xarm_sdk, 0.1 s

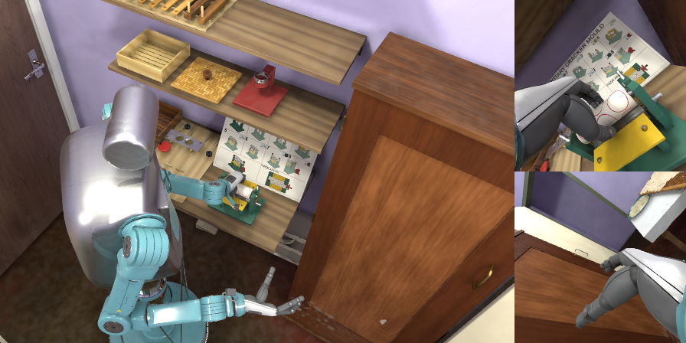R 395 -348 312, 87 48 14, 50 -81 -31, 96, tips 15 -12 123, 21 106 124, 4 106 125. L 412 173 118, 24 25 -94, -66 -67 -34, 51, tips 14 -14 124, 21 -80 125, 4 -80 126. Base. Camera 44 -839 1534, 26 58 -77, 95 -31 8
right.set_servo_cartesian([395.4, -348.1, 312.4, -66.6, -70.1, -83.0])
right.set_gripper_position(850)
right.move_thumb(15.0, -12.0, 123.1)
right.move_index(21.2, 105.6, 124.3)
right.move_middle(4.0, 106.3, 125.3)
left.set_servo_cartesian([412.0, 172.9, 118.2, -160.0, 0.3, -44.5])
left.set_gripper_position(454)
left.move_thumb(14.2, -13.9, 124.3)
left.move_index(20.6, -80.2, 125.4)
left.move_middle(3.7, -80.1, 125.8)
base.move(0.0, 0.0, 0.0)

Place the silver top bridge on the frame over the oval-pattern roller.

left.set_servo_cartesian([411.9, 173.0, 118.0, -160.0, 0.3, -44.5])
left.set_gripper_position(493)
left.move_thumb(15.3, -11.7, 124.3)
left.move_index(20.6, -81.5, 125.4)
left.move_middle(3.7, -82.3, 125.7)
